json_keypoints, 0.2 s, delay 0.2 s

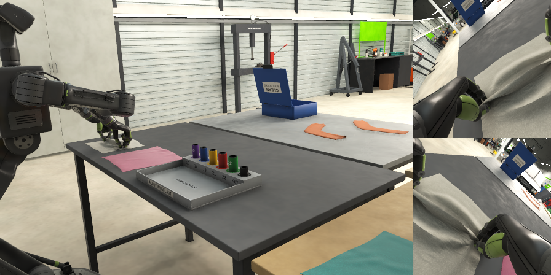R 457 100 15, 1 0 -100, 100 6 1, 0, tips 20 39 124, 21 54 125, 4 50 122, -10 40 66, -21 39 59. L 453 313 15, 3 -1 -100, -100 -4 -3, 1, tips 20 -39 124, 21 -56 125, 4 -54 124, -10 -40 66, -21 -39 60. Base. Camera -198 -1511 439, 57 79 -23, 80 -59 -5
{"right": {"points": [454.9, 99.5, 135.3, 446.6, 99.2, 15.2, 466.5, 100.3, 15.5], "thumb": [19.7, 38.8, 124.4], "index": [21.4, 54.4, 124.9], "middle": [4.3, 50.4, 121.9], "ring": [-10.0, 40.3, 66.0], "little": [-21.1, 39.2, 59.5]}, "left": {"points": [448.8, 313.5, 135.3, 441.8, 312.3, 15.0, 463.3, 313.3, 15.6], "thumb": [19.8, -38.5, 124.3], "index": [21.5, -56.3, 125.2], "middle": [4.4, -53.6, 124.0], "ring": [-9.8, -39.9, 66.3], "little": [-21.3, -38.9, 60.0]}, "base": [0.0, 0.0, 0.000]}

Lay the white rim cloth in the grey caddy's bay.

{"right": {"points": [454.4, 99.2, 173.2, 446.1, 98.6, 53.1, 466.1, 99.7, 53.4], "thumb": [19.2, 43.0, 122.9], "index": [20.9, 49.2, 123.1], "middle": [4.4, 50.5, 121.5], "ring": [-10.1, 40.5, 65.9], "little": [-21.6, 39.1, 59.5]}, "left": {"points": [447.4, 313.7, 172.7, 440.8, 312.7, 52.5, 460.8, 313.6, 53.1], "thumb": [19.7, -42.9, 123.1], "index": [20.9, -49.6, 122.7], "middle": [4.7, -50.4, 122.1], "ring": [-9.8, -40.0, 65.4], "little": [-21.4, -38.9, 59.5]}}
